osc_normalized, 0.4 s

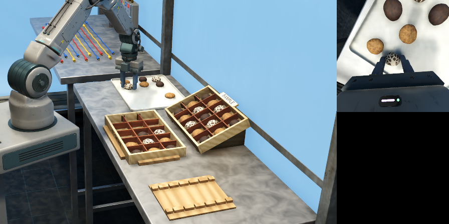R 589 155 879, 1 0 -100, 43 -90 0, 45. Base. Camera -678 -1529 1706, 61 68 -41, 76 -65 4

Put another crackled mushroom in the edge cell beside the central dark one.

[0.000, 0.001, -0.001, 0.000, 0.001, -0.007, 0.30, 0.000, 0.000, 0.000]
